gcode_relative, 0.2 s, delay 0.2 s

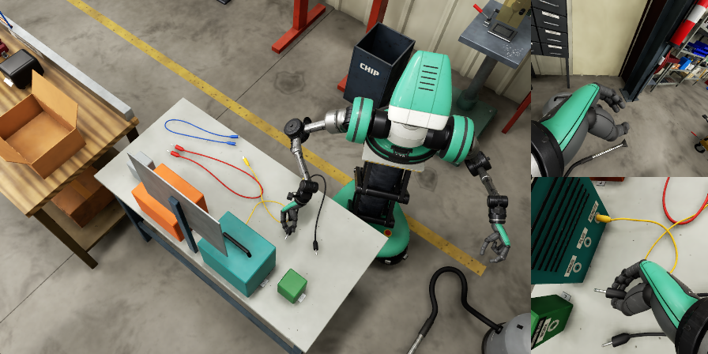R 475 -394 83, 75 24 -61, -21 -80 -57, 16, tips 13 29 125, 25 59 126, 7 62 126, -10 42 58, -22 41 52. L 445 403 195, 71 -42 -57, -51 -86 0, 28, tips 15 -26 124, 24 -68 125, 6 -69 126, -10 -40 66, -21 -39 60. Base. Camera 1249 -289 1936, -47 -13 -87, -25 97 -1

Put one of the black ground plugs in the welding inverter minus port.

T1 G91 G1 X21.3 Y-13.0 Z-8.7 A3.1 B0.1 C-3.1 S1.0
T1 M100 (index) -0.1 -1.0 -0.5
T1 M100 (middle) -0.2 -1.1 -0.5
